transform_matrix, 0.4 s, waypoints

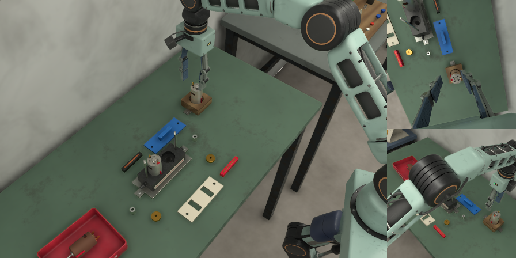R 592 -277 1008, 1 5 -100, 93 -37 -1, 57. Base. Camera 333 531 1841, 19 -59 -79, -95 -31 1
matrix: 0.368 0.930 0.011 0.592 0.929 -0.368 0.046 -0.277 0.047 -0.007 -0.999 1.008; gripper: 0.057
base: 0.000 0.000 0.000

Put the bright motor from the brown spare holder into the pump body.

matrix: 0.368 0.930 -0.005 0.588 0.930 -0.368 -0.002 -0.302 -0.004 -0.004 -1.000 0.986
